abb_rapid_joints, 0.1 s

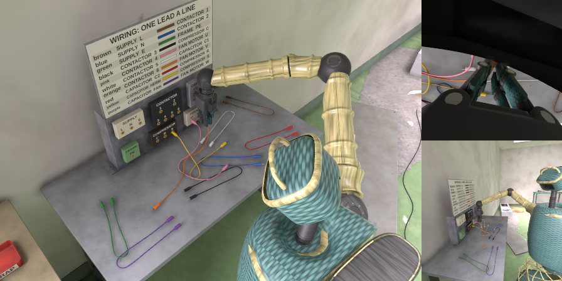R joints 125 41 52 98 -68 -72 40, 789 -236 75, 6 1 -100, 9 -100 0, 10. Torso joints 458. Base. Camera -189 483 1193, 55 -42 -72, -61 -79 0
MoveAbsJ [124.7,41.0,51.8,97.8,-67.8,-71.8,40.2], vmax, fine, tool0;
g_MoveTo 10.4;
Set_torso [458.2];
Set_base [0.0,0.0,0.0];

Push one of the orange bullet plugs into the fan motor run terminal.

MoveAbsJ [125.8,42.0,51.1,100.4,-71.8,-67.6,42.7], vmax, fine, tool0;
g_MoveTo 5.5;
Set_base [0.1,0.0,0.0];
